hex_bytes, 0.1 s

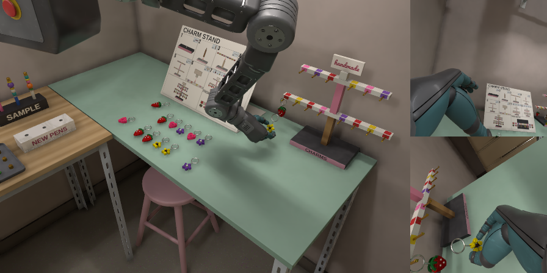R 218 652 892, 61 46 64, 46 45 -76, 15, tips 15 26 124, 15 68 125, 7 45 63, -11 43 56. L -542 396 1118, 83 52 -21, -45 38 -81, 96, tips 15 12 123, 21 -106 124, 4 -106 125, -13 -107 122. Base. Camera 724, 0 61 79, 100 0 0

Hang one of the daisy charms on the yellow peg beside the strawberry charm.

86C80C8418788C37E9FF5800800800800800800800800800800800800800800800800800800000800800800800800800800800800800800800800800800
